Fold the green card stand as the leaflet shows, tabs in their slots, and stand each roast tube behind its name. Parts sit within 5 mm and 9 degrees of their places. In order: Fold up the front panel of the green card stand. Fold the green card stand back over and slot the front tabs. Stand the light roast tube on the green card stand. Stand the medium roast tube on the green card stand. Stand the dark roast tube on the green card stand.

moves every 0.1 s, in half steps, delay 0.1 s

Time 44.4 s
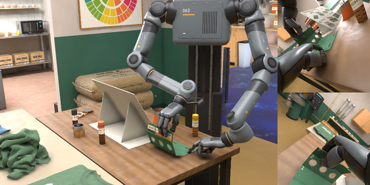C516 R529637576483598486423478440015t517531623i525563625m506563625r487540566e496575662 L566671578469595510590533472000t535423595i530389620m506460565r487463559e643576614

Rt500504500i500495500m500495500 Li497528505
Rt500504500i500495500m500495500
R496502495503500500500i500495500m500494500
R495502494t500504500i500495500m500494500
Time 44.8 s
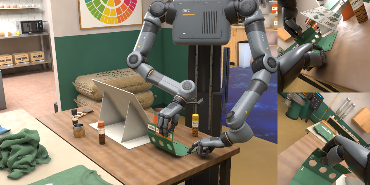C516 R528637576484598487422479440004t517537623i524557625m506557625r487540566e496575662 L566671578469595510590533472000t535423595i529391621m506460565r487463559e643576614

R496504492501500498500t500504500i500495500m500498500
R495504494t501504498i500498499m500498498
R496504495t502511495i500495497m500494496r500500498
Rt503519492i499492496m500490495r500500497 Li497526506
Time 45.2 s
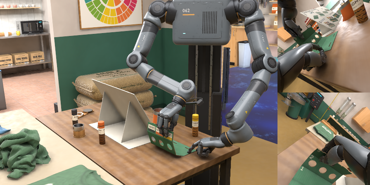C516 R528637576484598487422480440000t517538624i524554625m506554625r487540566e496574662 L566671578469595510590533472000t535423595i529391620m506460565r487463559e643576614

Rt502519492i499491496
Rr500500497
Rm500491495r500500497
Rt503518493r500500497
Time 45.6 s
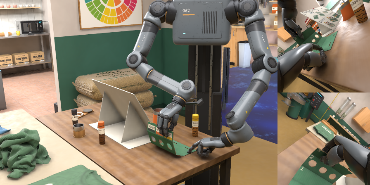C516 R528637575484598488422480440000t516539622i524554624m506553625r487540563e496574662 L566671578469595510590533472000t535423595i530389620m506460565r487463559e643576614

R496510492498500503500r500500497
R491526488490500513500
R488542486486500519500r500501497
R485554484485500521500
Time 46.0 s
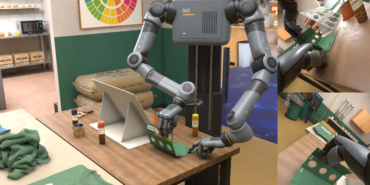C516 R526640574478596483424472442000t517540622i524554624m506554624r487540559e499575661 L566671578469595510590532472000t535423595i530390621m506460565r487463559e643576614

R477558481490500513500 Li497528505
R474558478499500502500r500501499
R482558484505500494500t502514494i499489495m500488494
R498550496e514502491
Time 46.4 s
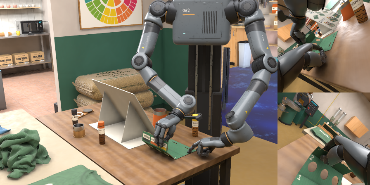C516 R520650570470593477426463444000t517543622i524556625m506556625r487542557e503576658 L566671578469595510590533472000t535423595i529391621m506460565r487463559e643576614

R509538504 Li497526505
hold
hold
R508512503
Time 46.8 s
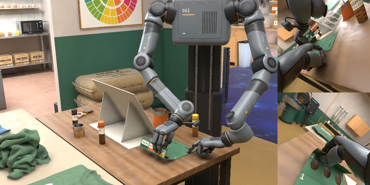C516 R520655570471593478426464444000t517542622i524556624m506556625r487542557e505576657 L566671578469594510590533472000t535423595i529391621m506460565r487463559e643576614

Li497526505
Li497525505
hold
R506506502t501507498i499494498m500493497 L509530494
R502498497501500498500t500501500i500499500m500499500 L511524496
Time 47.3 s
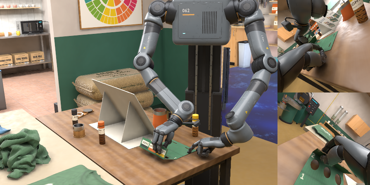C516 R520655570471593478426464444000t517541622i524556624m506556625r487542557e504576657 L566671578469594510590533472000t535423595i529391621m506460565r487463559e643576614

R502484497500500500500t500499500i500501500m500501500 L511520496
R507468500498500503500t500499500i500502500m500502500
R516458509496500505500t500498500i500502500m500502500 L510522497i498524506
R524458515496500505500t500497500i500502500m500502500 L512524497
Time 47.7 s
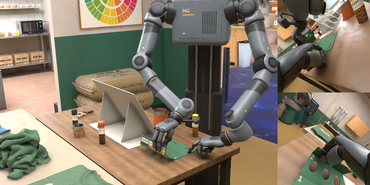C516 R521649570470592476427462444002t516540622i525558625m506558625r487542557e502576659 L566670578470595509591531472000t535423595i529391621m506460565r487463559e644576614

R527460520497500508500t500490501i501508500m500509500r500499504 L512524497
R532464521497500508500t500484501i501513500m500513499r500498506 Li498523505
R530462520496500505500t500480501i502517500m500516499r500498506e496500505 L511524498i498524505
R525456516t500480500i502518500m500517500r500499505e490496503
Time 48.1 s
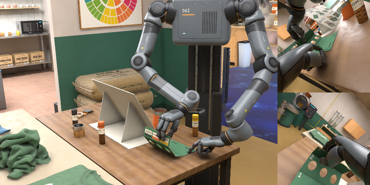C516 R527640575466590473429457445025t516527623i526569625m506569625r487540561e501576661 L566670578471595509591531473000t535423595i529391621m506460565r487463559e645576615

R504452511506500495500t500480500i502517500m500517500r500500504 Li498522505
R479456505514500485500t500481500i502517500m500518500
R460464500519500477500t500481500i502517500m500517500 L511524498
R452474497522502474500t501482499i501514500m500517500r500500501 Li498521505
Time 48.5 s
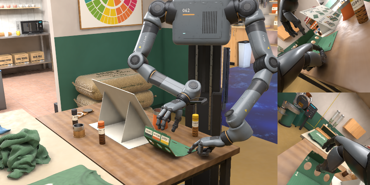C516 R527629578473594478426465443073t516502624i528592625m506591625r487540566e493574664 L566670578471595509591531473000t535423595i529391621m506460565r487463559e645575615

R450484493520502473500t501488498i501509499m500513500 Li498521504
R451492489520500473500i501506498e459478512
R453504483522500474500
R459518475521500475500
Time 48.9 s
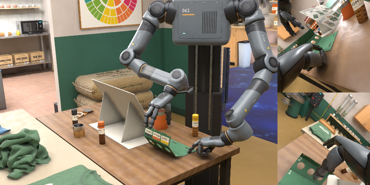C516 R518626578490599492421487440096t517488622i529604624m506606625r487540567e486570667 L566670578471595509591531473000t535423595i529390621m506460565r487463559e645576615

R463530470519500474500i500501500
R462532467520500473500
R464530471518500476500
R471524476514500481500
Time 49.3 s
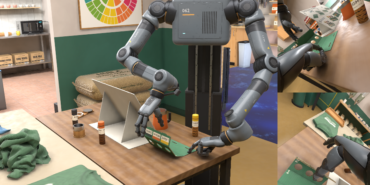C516 R509632572512599509422516440096t517487622i529607623m506607625r487540567e484567664 L566670578471595509591530473000t535423595i529390621m506460565r487463559e645576615

R482518484510500487500 Li498521505
hold
hold
R500502497
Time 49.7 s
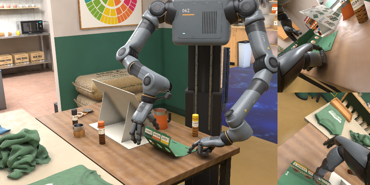C516 R506635570520597515424525441096t517487622i529606623m506607625r487540567e484567662 L566671578471595509591530473000t535423595i530390621m506460565r487463559e645576615

hold
R500502497
hold
R498510496
R496524495503502500500
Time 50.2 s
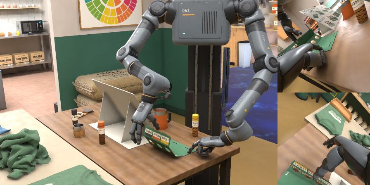C516 R506635570520597515423525441096t517487622i529606623m506607625r487540567e484567662 L566671578471595509591530473000t535423595i530390621m506460565r487463559e645576615

R506524502504502498500 Li498521505
R524514515505500496500
R539506529504500495500e500506513
R548500533504500495500e500506517
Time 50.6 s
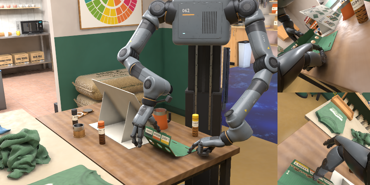C516 R509639572522596517424528442096t517487622i529606623m506607625r487540567e485568663 L566671578471595509591531473000t535423595i530390621m506460565r487463559e645576615

R548502536504500495500e505510516
R549510534506500495500e510514517 Li498520505
R546520532506500495500e512514514
R543530529506500492500
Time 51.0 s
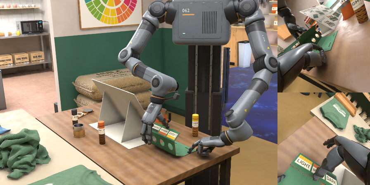C516 R519639580525595520425532443096t517487622i529606623m506607625r487540567e486570666 L566671578471595509591530473000t535423595i530390621m506460565r487463559e645576615

R537538525507500490500
R527546520507500490500 Li498521505
R516544512506500492500t500502501
R508538503505500494500
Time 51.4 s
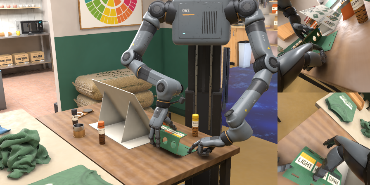C516 R527646586532592524427540444096t517485621i529606623m506607625r487540567e490573668 L566671578471595509591530473000t535423595i530390620m506460565r487463559e645576615

R500526497
R498512496501500498500t500504501
Rt500505502
hold
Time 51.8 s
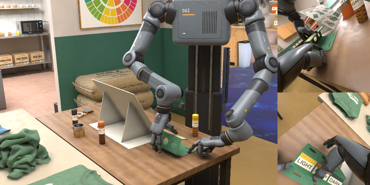C516 R528652587535590527429544446096t517485621i529606623m506607625r487540567e492574668 L566671578471595509591530473000t535423595i530390620m506460565r487463559e645576615

Rt500505502
Rt500506502
hold
R502506501503500500500t500502501i499495502m500494500
R506510505508500493500i499489501m500489499
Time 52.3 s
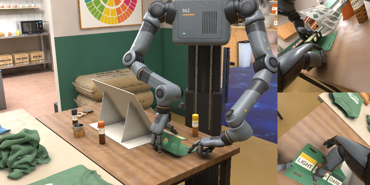C516 R528652587535590527429544445096t517486622i529606623m506607625r487540567e491574668 L566671578471595509591530473000t535423595i530390620m506460565r487463559e645576615

R511512506506500492500t500501500m500489500
R511512506t500503501i499494500m500501500
R509512504t500510503i500502501m500501501r500500499
R508512503499500502500r500501498
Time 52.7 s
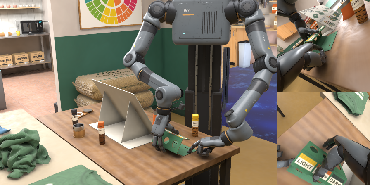C516 R531653589539587530431549447095t517485621i528595625m506599625r487540567e493575668 L566671578471595509591530473000t535423595i530390620m506460565r487463559e645576615

R506510505496500505500t500512504i500498500m500496500
R506510505495500506500r500500498
R509506504492500511500
R511500506487500518500t500506502m500498500 Li498522505
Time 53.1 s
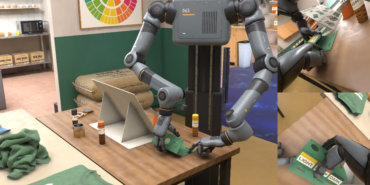C516 R532655590537589528429546446086t517493624i528594626m506596625r487541565e493575669 L566671578471595509591530473000t535423595i530390620m506460565r487463559e645576615

R516496509485500521500t500506501i500499500m500498500r500500499e503504510
R519496512485500521500
R517498510486500519500t500505501i500497500m500498500
R517502510487498518500t500506501i500496500m500497500
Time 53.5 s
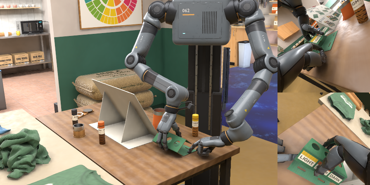C516 R535654592522596517423528442082t517496624i528595625m506595625r487540563e495577672 L566671578471595509591530473000t535423595i530390621m506460565r487463559e645576615

R517502510487498518500t500507501i500495501m500496500r500500499
R517504510488500516500t500508501i500494501m500496500
R517506510488500516500t499509501i500493501m500495500r500501499
R517506510488500516500t499509501i499492501m500495500r500501499 Li498521505
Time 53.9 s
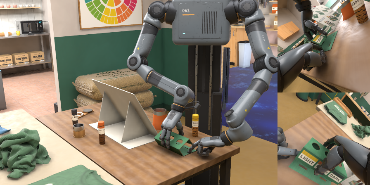C516 R538654594509599507421512440079t517499625i528594625m506594625r487540562e498579673 L566671578471595509591530473000t535423595i530390621m506460565r487463559e645576615

R516506509488500516500t500510501m500494500
R516506509487498518500t500510501i499492501m500494500r500500499
R516508509487498518500t500511500i499492500m500493499
R514508508489500514500t500511500i499491500m500493499r500500499
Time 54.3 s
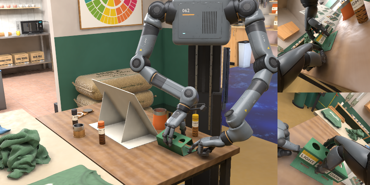C516 R540655596498600499420498439074t517502625i528592625m506592625r487541561e501580673 L566671578471595509591531473000t535423595i530390621m506460565r487463559e645576615

R511508506490500513500t500512500i499490500m500492499r500500499
R508508503490500513500t500513499i499489500m500490499
R504510501492500511500t500514499i499488500m500489499r500501499
R504510501492498511500t500514499i499487500m500488499r500501498
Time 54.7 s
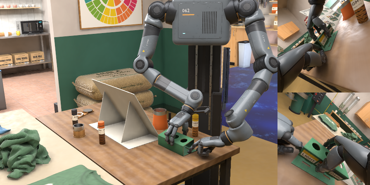C516 R542656597486598490421483441063t517509625i527588625m506589624r487541560e506581673 L566671578471595509591531473000t535423595i530390621m506460565r487463559e645576615

R504510501492498511500i499489500r500501498
R504510501493500510500t500505500i500493500m500494500r500501498
R503510500495500506500t499501500i500495500m500496500r500501498
Rt499498499i500497499m500497500
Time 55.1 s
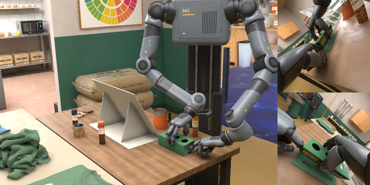C516 R542657597478596483424472442058t517511624i527586625m506586624r486543558e509582672 L566671578471595509591530473000t535423595i530390621m506460565r487463559e645576615

Rt499498499m500498500r500499500
Rt500499500i500498500m500499500r500499502
Rt500499500r500499503
Ri500498500m500499500r500499503
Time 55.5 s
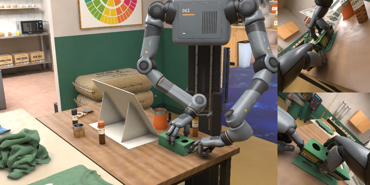C516 R542658597477596483424472442066t517504624i527587624m506587624r487542558e509582672 L566671578471595509591531473000t535423595i530390621m506460565r487463559e645576615

Ri500498500r500499503
Rt500502500r500499503
Rt500502500m500499500r500499503
hold
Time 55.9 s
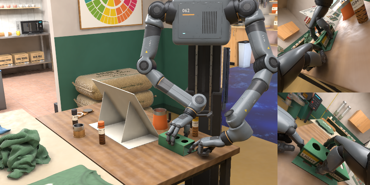C516 R542658597477596483424472442069t517502623i527588624m506588624r487541562e509582672 L566671578471595509591530473000t535423595i530390621m506460565r487463559e645576615

Rr500500502
Ri500498500
hold
R501504498499500502500t500502500r500500501
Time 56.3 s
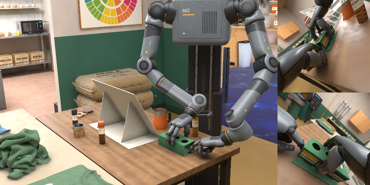C516 R542658597478596483424472442070t517502623i527588624m506589624r487541564e509582672 L566671578471595509591530473000t535423595i530390621m506460565r487463559e645576615

R500504497498500503500
R500506497
R500506497498502503500
hold
